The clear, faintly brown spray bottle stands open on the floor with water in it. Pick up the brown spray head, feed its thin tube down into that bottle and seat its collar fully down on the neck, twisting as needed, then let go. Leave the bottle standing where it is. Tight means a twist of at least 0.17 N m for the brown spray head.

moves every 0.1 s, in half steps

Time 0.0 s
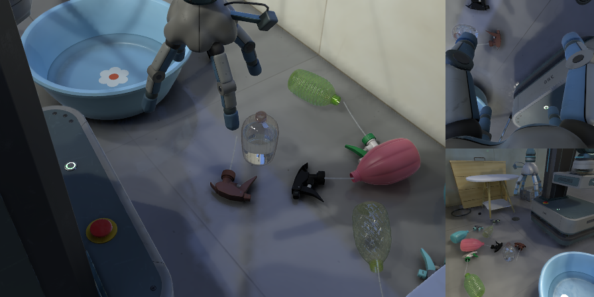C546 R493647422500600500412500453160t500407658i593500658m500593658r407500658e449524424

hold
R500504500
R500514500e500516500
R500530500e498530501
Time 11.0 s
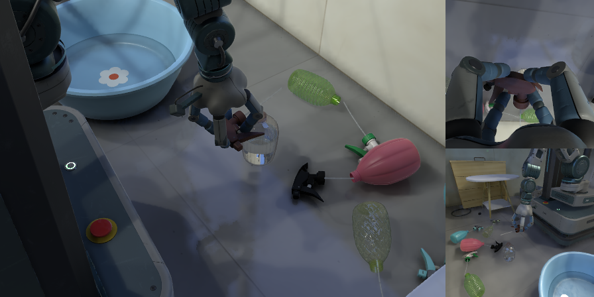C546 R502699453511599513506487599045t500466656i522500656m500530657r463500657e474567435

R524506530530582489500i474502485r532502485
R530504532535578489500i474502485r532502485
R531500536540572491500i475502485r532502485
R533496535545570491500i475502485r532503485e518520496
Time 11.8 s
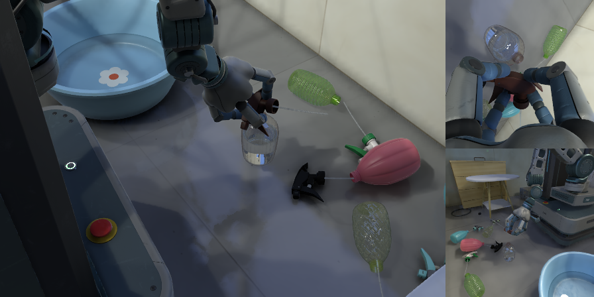C546 R517696469551576540579440514045t500466656i522500656m500530657r463500657e477575435

R526468530560552499500i475503486r532503485
R523464529563548500500i475503486r532503485
R520462526566544503500i475503486r532503485e549560464
R516460523569540504500i475503486r532503485e552582452
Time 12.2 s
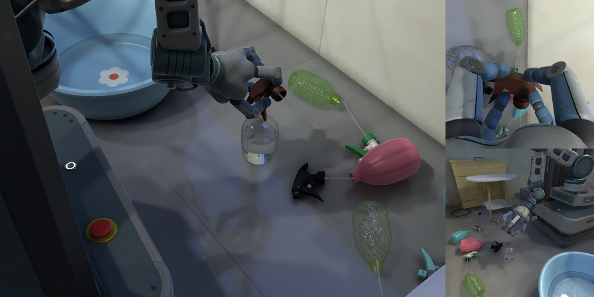C546 R522688475566556550575449458045t500466656i522500656m500530657r463500657e483583430

R515456517571536507500i475503486r532503485e528592448
R512452514573534508500i475503486r533503484e484584459
R506454513576530509500i475503486r533503484e450574471
R499456512579524510500i475503486r533503484
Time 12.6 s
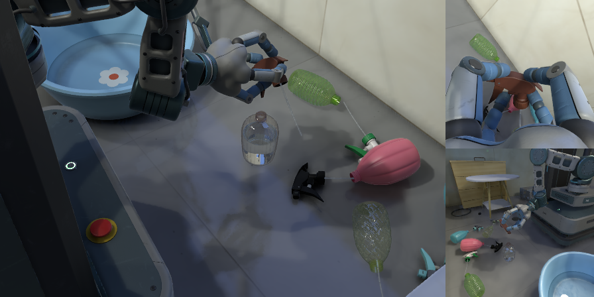C546 R524678478576533556562488423045t500466656i522500656m500530657r463500657e482599422

R493458508579520514500i475503486m500468483r532504485
R487462504581516518500i475504487r532504485
R483468502578514521500i475504487r533504485
R481476498572510524500i475504487r533504485
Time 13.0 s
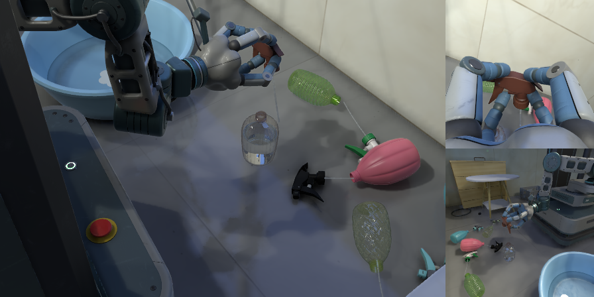C546 R521670479580510560551543425045t500466656i522500656m500530657r463500657e463607422

R483484497564506524500t500515495i475504486r533504485
R485492496548504521500i475504486r533504485
R490498498526502512500i475504486r533504485
R496500500509502504500i475504486r533504484
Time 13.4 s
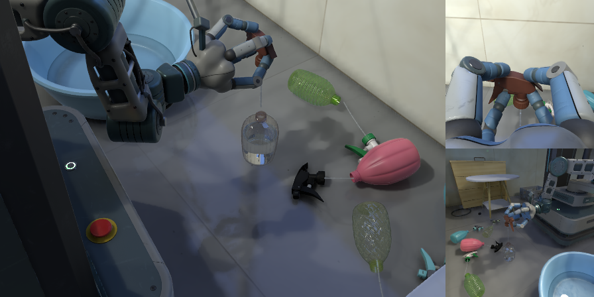C546 R518668478580502560542568441045t500466656i522500656m500530657r463500657e453612421

Ri475504486r533504484
Ri475504486r533504484
R501502502499500498500i475504486m500468482r533504484
R500512500498502496500i475504486r533504484
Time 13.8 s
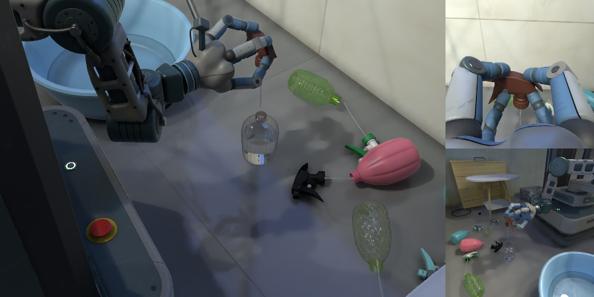C546 R518668478581502559542568440045t500466656i522500656m500530657r463500657e453613422

R499524498i475504486r533504484
R499534498499506498500i475504486r532504484
R502540499499510498500i475504486r532504484
R501546502500514500500i475504486r532504485
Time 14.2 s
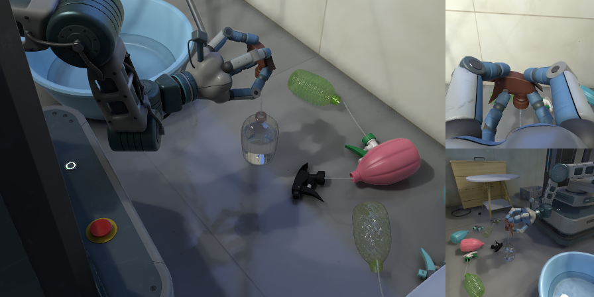C546 R519676478584501555540567438045t500466656i522500656m500530657r464500657e452620423

R500550500500518500500i475504486r532504485e466534530
R499552498500520500500i475504486r532504485e461532533
R500548500500520500500i475504486r532504485e476530532
R500550500498516501500i475504486r532504485
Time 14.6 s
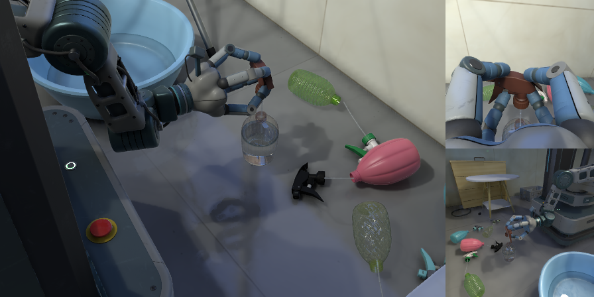C546 R519686477590501544532567434045t500466656i522500656m500530657r464500657e446628429

R498548501498510501500i475504486r532504485
R500542500i475504487m500467482r532504485
R500538500501502502500i475504487r532504485
R500532500i475504487r532504485
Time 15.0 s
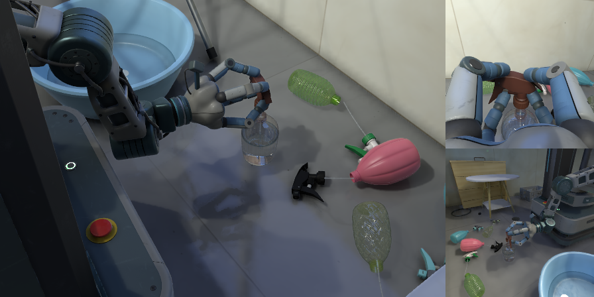C546 R519696477592501540529567432045t500466656i522500656m500530657r464500657e445636432

R500526500i475504486r532504485
R500514500i475504486r532504485
Rt500515495i475504486r532504485
R500500500i475504486r532504485
Ri475504487r532504485
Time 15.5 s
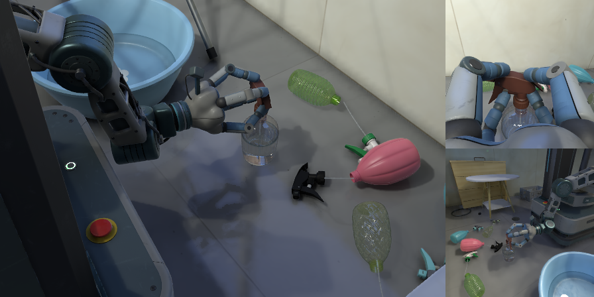C546 R519699477592502540529568432045t500466656i522500656m500530657r464500657e445639432

Ri475505487r532504485
R500504500i475505487r532505485
R500508500i475505487r532505485
R500510500i475505486r532505485
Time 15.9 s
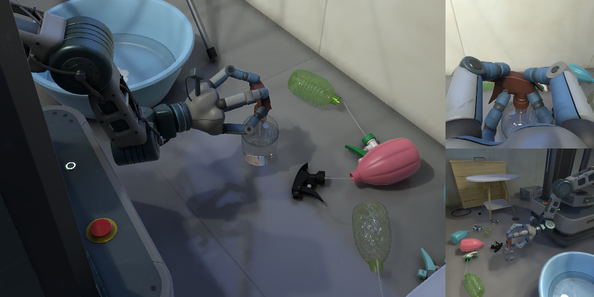C546 R519700477592502540529567432045t500466657i522500656m500530657r464500657e445640432

R500512500i475505486r532505485
R500512500i475505487r532505485
R500510500i475505487r532505485
R499510498i475505487r532505485
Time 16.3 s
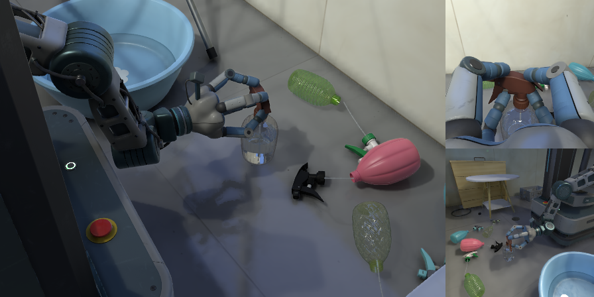C546 R519702478591501540529567432045t500466657i522500657m500530657r464500657e445643433

R501508497i475505486r532505484
Ri475505486m500467481r532505485
R499508498i476505487r532505485
Ri476505487m500468483r532505485
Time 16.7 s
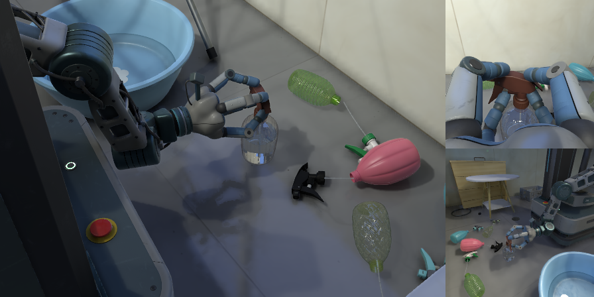C546 R519702478591501540529568432045t500466657i522500657m500529657r464500657e444643432

Ri476505487r532505485
Ri475505487r532505485
Ri475505487r532505485
Ri475505487r532505485
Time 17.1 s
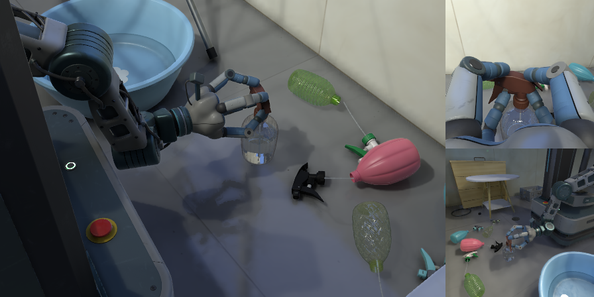C546 R519702478591501540529568432045t500466657i522500657m500529657r464500657e444643432

Ri475505486m500468482r532505484
Ri475505486r532505484
Ri475505487r532505485
Ri475505487r532505485
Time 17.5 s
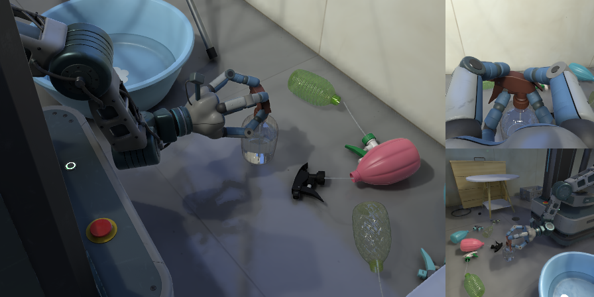C546 R519702478591501540529568432045t500466657i522500657m500529657r464500657e444643432

Ri475505487r532505485
Ri475505487r532505485
Ri475505487r532505485e492496502
Ri475505487r532505485e486492503
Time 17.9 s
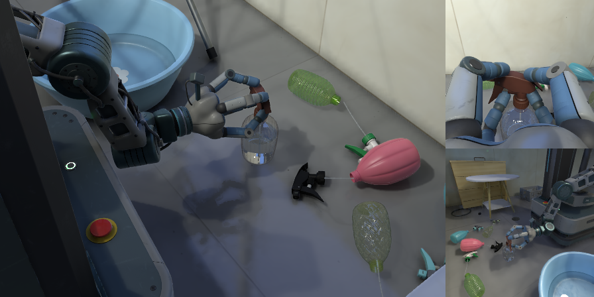C546 R519702478591501540529568432045t500465657i522500657m500529657r464500657e444643433

R499508498i475505487r532505485e483490506
Rt500512496i480503490m500474487r526503489e483490506
R499506498t500505499i492502497m500490496r510502497
R499504498t500499500i501500500m500501500r499500500
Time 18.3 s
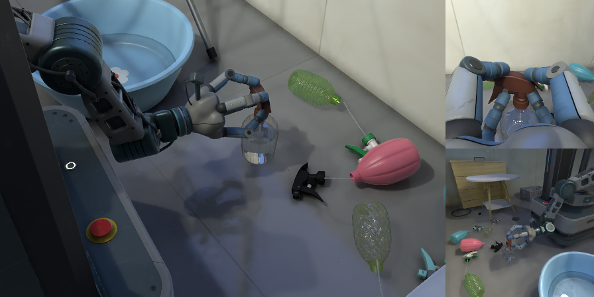C546 R519702478591501540529568432046t500465657i523500657m500530657r463500657e440641433

R499502498t500497500i503500500m500503500r497500500
Rt500495500i505500500m500504500r496500500
R501500497t500484500i527500500m500519500r484500500
R501498497499500503500t500479500i531500500m500522500r480500500
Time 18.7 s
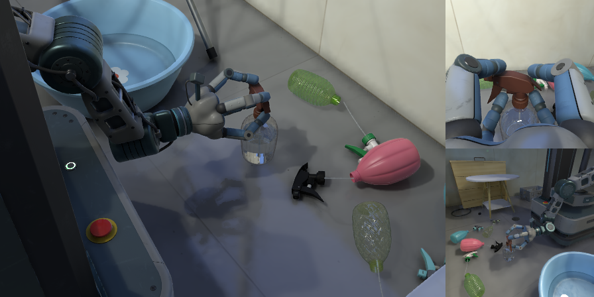C546 R519702477592502540529568432068t500454657i537500658m500541657r454500657e441640433

R497496499496500509500t500488500i522500500m500516500r488500500
R495496498492500520500t500498500i509500500r498500500
R488490495487500531500t500504500i501500500m500501500r503500500
R481484494482500540500t500503500e573358526
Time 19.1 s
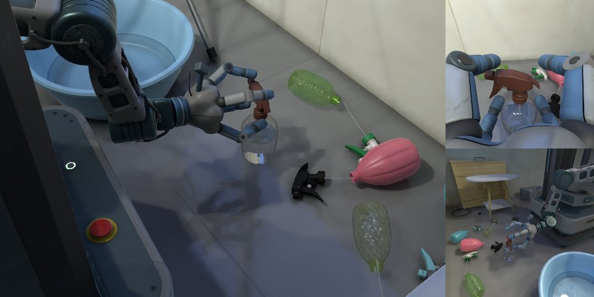C546 R518702477590516540520567428085t500447657i552500657m500552657r447500657e448627434

R478480491481500543500
R475480490483500542500
R480480492479496533500
R491480496472490521500
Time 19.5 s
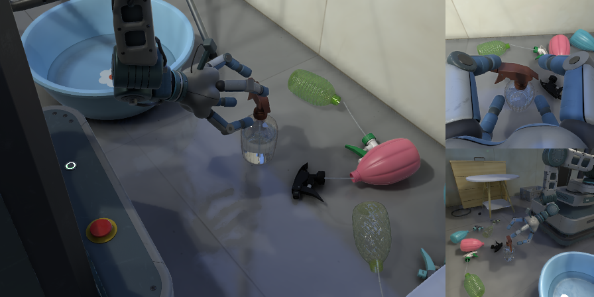C546 R512698475580549536502557418084t500448657i552500657m500552657r448500657e465600442

R502480499468484512500
R506476499463482507500
R509472496450472507500
R510470497436458507500
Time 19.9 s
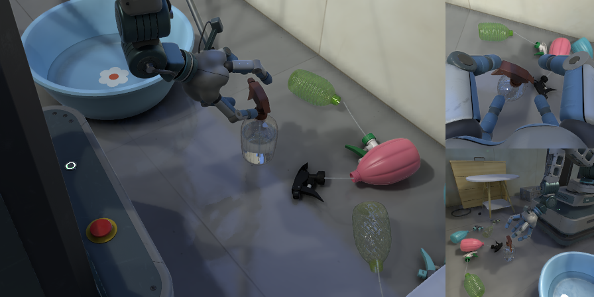C546 R513693475570564532517528406084t500448657i552500657m500552657r448500657e461582449

R510472502431448505500
R508476503431440505500
R508482503435434504500
R508486503439430504500
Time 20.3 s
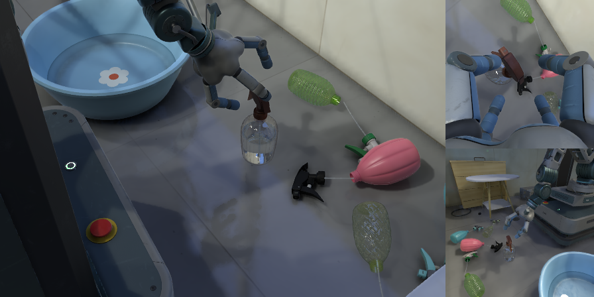C546 R514689475555580525559483421084t500448657i552500657m500552657r448500657e456570449

R508490503442428504500
R508494503444424504500
R506498504448420504500
R508498503453416504500
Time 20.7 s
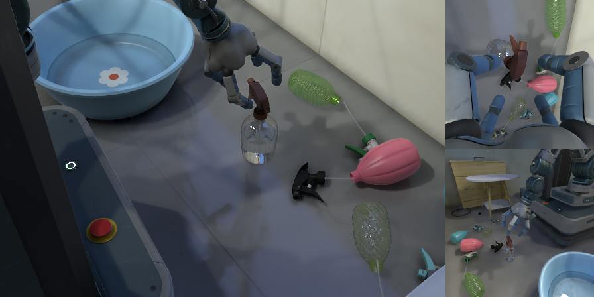C546 R516688475541589518590463478084t500448657i552500657m500552657r448500657e458566449

R508500503455414504500
R508504503458412505500
R506504504462410505500
R508504503464408504500
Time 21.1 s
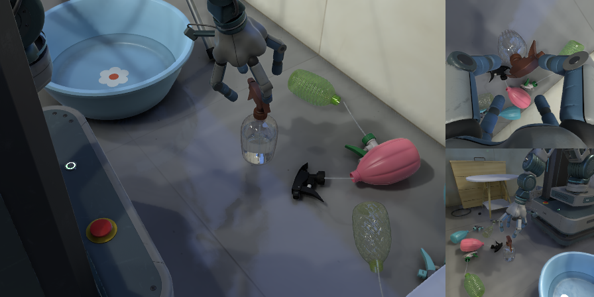C546 R517689476527595512582470549084t500448657i552500657m500552657r448500657e462567449

R508506503467406505500
R505506502471404505500
R505506502476402505500
R506506504478402504500
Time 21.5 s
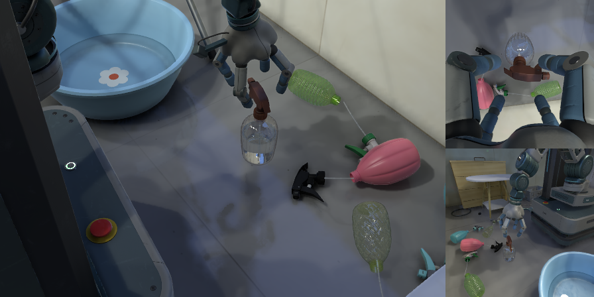C546 R518690476517598508528488595084t500448657i552500657m500552657r448500657e468569448

R508506503479402506500
R505504502481400507500
R505502502485400505500
R505504502487400506500
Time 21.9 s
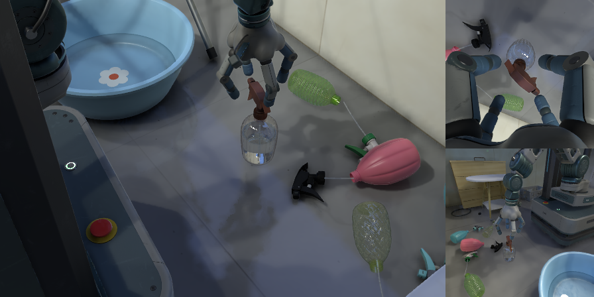C546 R519691477508600503456501590084t500448657i552500657m500552657r448500657e473572448

R506504504489398505500
R505502502491398504500
R505500502494398505500
R507500501496398504500
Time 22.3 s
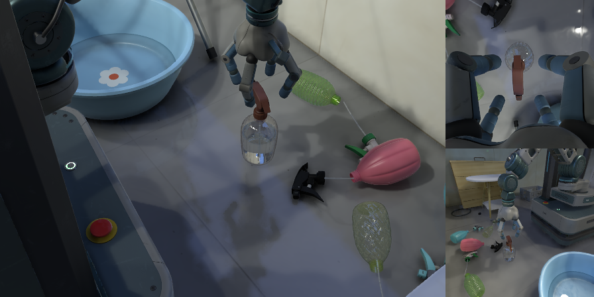C546 R520691477502600501406502534084t500448657i552500657m500552657r448500657e477575448

R505500502497402504500
R504498503498408501500
R503498501498422501500
R503498501498440501500
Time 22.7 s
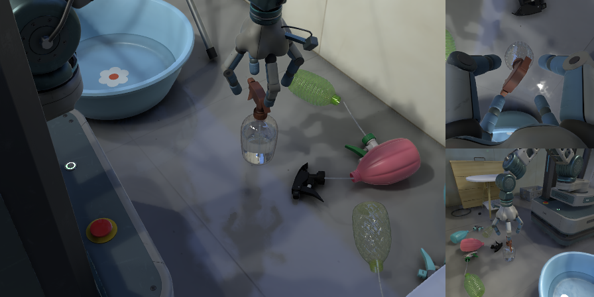C546 R521691477500600500404500471084t500448657i552500657m500552657r448500657e479576447

R503500501500466500500
hold
R500500500
hold
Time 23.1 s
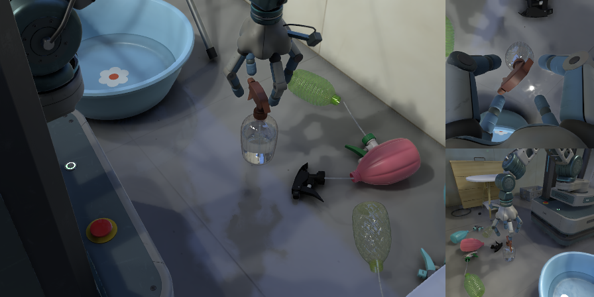C546 R521691477500600500407500462084t500448657i552500657m500552657r448500657e479576446

hold
Rt500495502i509500502m500505502r492500502
Rt500482503i532500501m500518503r467500501
Rt500469502i550500495m500530502r449500495
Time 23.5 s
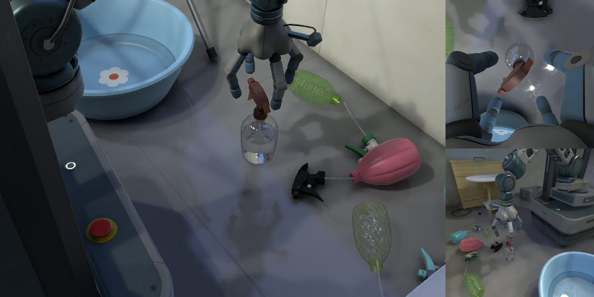C546 R521691477500600500407500462105t500437660i569500660m500561660r431500660e479576446

Rt500469499i555500485m500534499r445500485
Rt500476497i545500479m500527497r456500479
Rt500487497i524500486r477500486
Ri513500490r487500490
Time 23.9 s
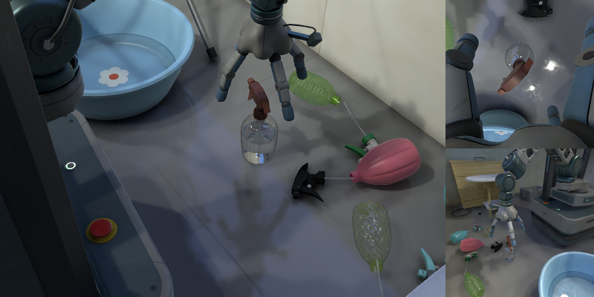C546 R521691477500600500407500463160t500408658i620500642m500592658r381500642e479576446

hold
Rt500504500i503500497m500496500r496500497
R498502501t500512500m500488500
R498504501t500512500
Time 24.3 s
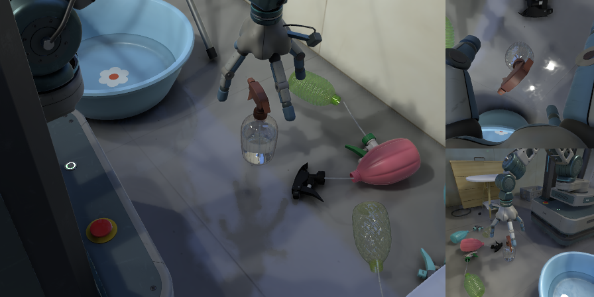C546 R521691477500600500407500463152t500415658i624500639m500586658r376500638e479576446

R498508501t500511500m500489500
R498512501t500511500m500489500
R500516500t500512500m500489500
R500518500t500511500m500490500
